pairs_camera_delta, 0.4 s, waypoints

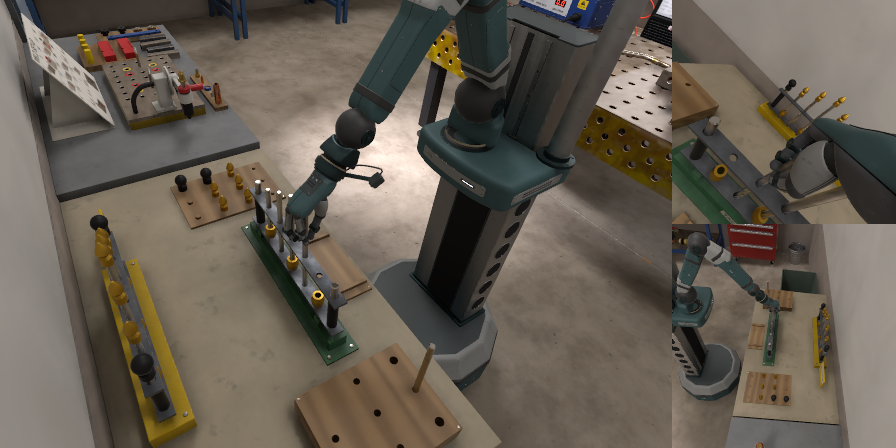R -62 25 875, -8 75 66, -80 35 -49, 3, tips 15 36 124, 23 51 126, 6 56 125. Base. Camera 837, 5 -72 -69

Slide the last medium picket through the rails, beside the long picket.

position x=-2 y=+18 z=+16 rotation rx=+0.1 ry=+0.0 rz=+0.1 grip=-3 thumb thumb_x=+1 thumb_y=+7 thumb_z=-2 index index_x=-1 index_y=-2 index_z=-1 middle middle_x=+0 middle_y=-4 middle_z=-2
